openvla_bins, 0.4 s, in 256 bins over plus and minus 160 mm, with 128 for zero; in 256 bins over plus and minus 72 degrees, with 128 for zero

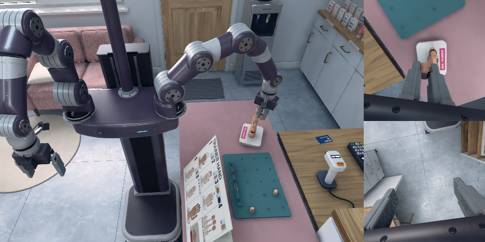R -452 170 834, 3 71 71, 100 -5 1, 94. L 394 -26 1224, 2 72 69, -81 -40 43, 16. Base. Camera 1105, -3 -71 -70

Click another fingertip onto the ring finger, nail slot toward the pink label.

128 127 128 128 128 128 255 134 82 172 127 111 111 0 128 128 128
